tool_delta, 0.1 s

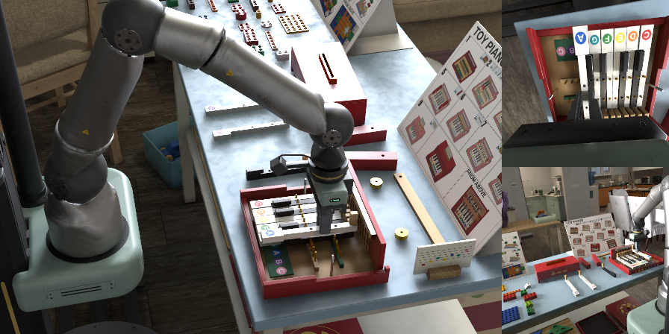R 126 980 1047, 0 100 0, -17 0 99, 11. Base. Camera 1059, -1 63 78, 100 1 0

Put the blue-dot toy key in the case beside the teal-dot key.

R500500511500500501489 B500500500
